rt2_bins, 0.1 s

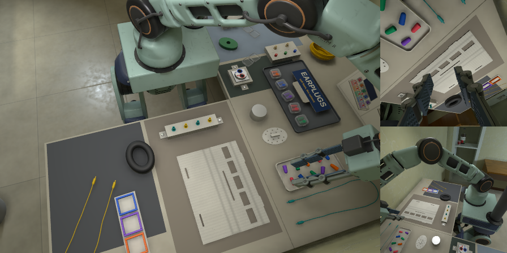R 465 257 944, -15 -54 -83, 89 -44 13, 42. Base. Camera 579 -82 1561, -44 15 -88, 27 96 3

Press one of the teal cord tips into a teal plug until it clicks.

0 136 131 117 128 135 148 178 128 128 128
